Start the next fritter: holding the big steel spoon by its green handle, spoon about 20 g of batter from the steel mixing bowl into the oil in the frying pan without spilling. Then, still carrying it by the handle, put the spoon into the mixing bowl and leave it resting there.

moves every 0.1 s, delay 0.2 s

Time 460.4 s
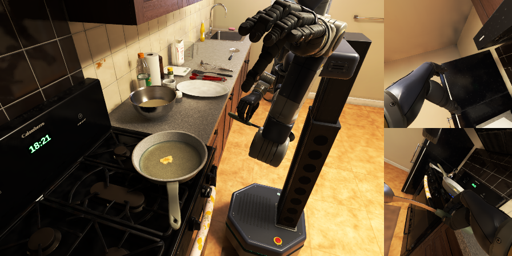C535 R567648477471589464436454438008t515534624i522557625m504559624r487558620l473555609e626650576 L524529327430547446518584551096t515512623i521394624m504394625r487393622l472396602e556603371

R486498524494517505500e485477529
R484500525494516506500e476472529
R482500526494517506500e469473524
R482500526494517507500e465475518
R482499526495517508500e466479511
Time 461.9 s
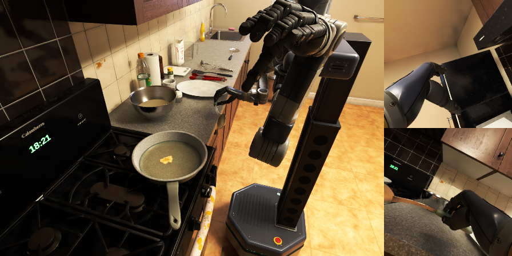C535 R534646518418558499443420519008t515534624i522557625m504559624r488558621l473555609e609636591 L524529327430547446518584551096t515512623i521394624m504394625r487393622l472396602e556603370

R482507513502515507500
R483508509502514506500
R486509506501512504500
R489509505501510503500
R492508503501506502500
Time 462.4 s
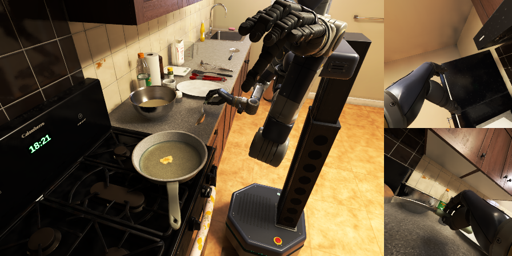C535 R523650526415547525461413530008t515534624i522557625m504559625r488558621l473555609e610647578 L523529327430547446518584551096t515512623i521394624m504394625r487393622l472396602e556603370

R496506502
R499504502
R500503501500500500500
hold
hold
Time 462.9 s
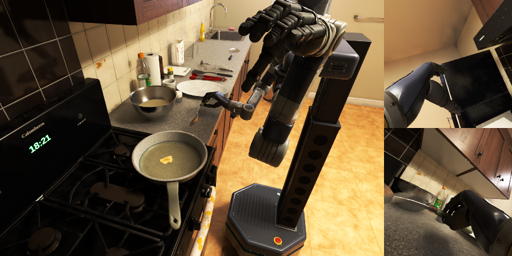C535 R519654527416545532465412532008t515534624i522557625m504559625r488558621l473555609e610652571 L524529327430547446518584551096t515512623i521394624m504394625r487393622l472396602e556603370

hold
hold
R502499501
hold
R502499501
R502499501
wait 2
R503500500500500501500
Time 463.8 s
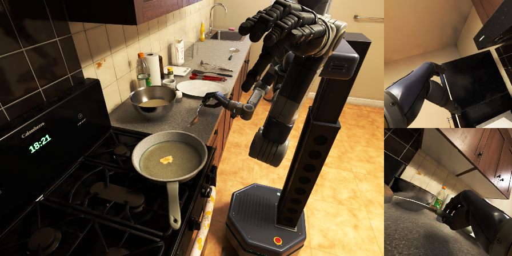C535 R520654527417545532465412532008t515534624i522557625m504559625r488558621l473555609e610652571 L524529327430547446518584551096t515512623i521394624m504394625r487393622l472396602e556603370

R505501499501501502500
R507504499502501503500t504521492m500496498
R509506498502501505500
R510508497502502506500
R510509496503502506500
R510510496503501506500
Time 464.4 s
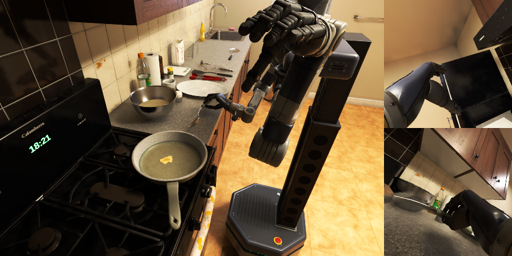C535 R521655527415541533468410531008t516534624i522557625m504559624r488558621l473555609e610652571 L524529327430547446518584551096t515512623i521394624m504394625r487393622l472396602e556603370

R509510497502501506500
R507509498502501505500
R505509499
R503508500501500501500
R501506501500500501500
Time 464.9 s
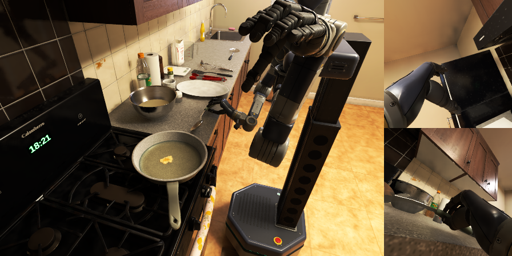C535 R526661524412529537481406527008t516534624i522557625m504558624r488558621l473555609e610654567 L524529327430547446518584551096t515512623i521394624m504394625r487393622l472396602e556603370

R501503501
R501502500
hold
hold
hold
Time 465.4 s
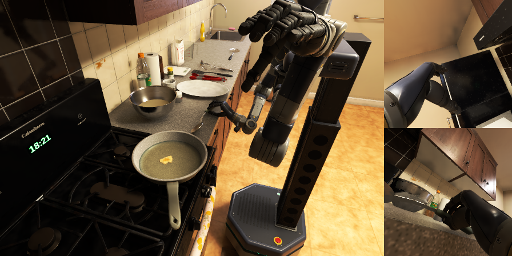C535 R527664524412527538482405526008t516534624i522557625m504558624r488558621l473555609e610655566 L524529327430547446518584551096t515512623i521394624m504394625r487393622l472396602e556603370

Rt502511497i499493498m500499500r500499500
Rt501500500i500499500m500499500r500499500
Rt500498500i500501500m500502500r500502500l500502500
Rt500497500i500503500m500503500r500503500l500503500
Rt500496500i500505500m500505500r500505500l500505500
R501500501t500494500i500509500m500507500r500507500l499510500
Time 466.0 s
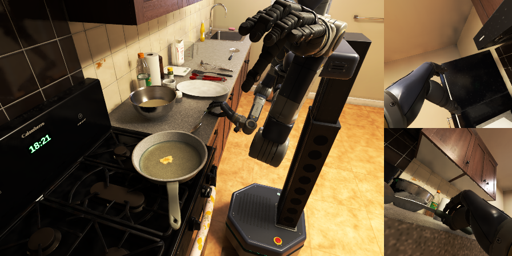C535 R527664524412528538482405526010t516533625i521557626m504558624r488558621l473556609e610655566 L524529327430547446518584551096t515512623i521394624m504394625r487393622l472396602e556603370

Rt499495500m500505501r500507500l499511500
Rl500508500
Rm500502501l501505500
hold
hold
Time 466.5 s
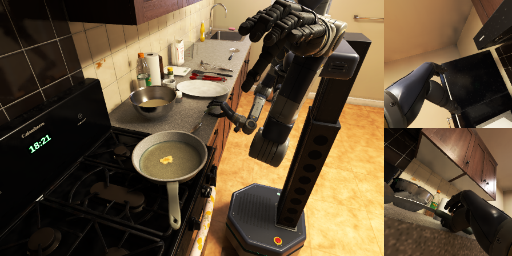C535 R527664524412528538482405526025t516527624i521566625m504566625r488567621l472568609e610655566 L524529327430547446518584551096t515512623i521394624m504394625r487393622l472396602e556603370

hold
hold
R501498501
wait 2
R502499500
R503499500
R505499499
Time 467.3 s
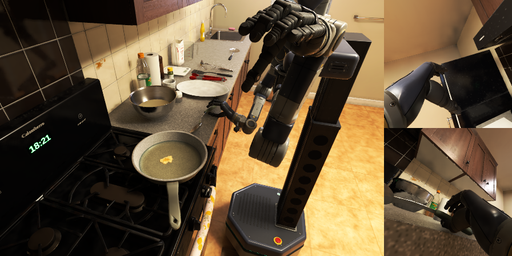C535 R526663525412528538482405526026t515526624i521567625m504567625r488568621l473570609e610654566 L524529327430547446518584551096t515512623i521394624m504394625r487393622l472396602e556603370

R507499498
R510499497
R512500496
R513500496e504501498
R513499496
